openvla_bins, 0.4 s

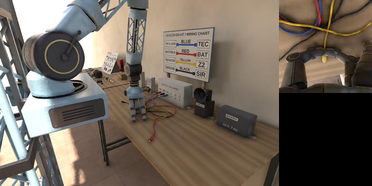R -21 123 995, 6 95 30, 17 29 -94, 0, tips 0 -14 155, 30 117 163, 0 7 157, -30 118 163. Camera 451, -5 -94 -34

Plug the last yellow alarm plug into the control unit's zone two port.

130 106 121 133 142 130 0 128 123 132 128 121 133 128 137 136 128 126 129
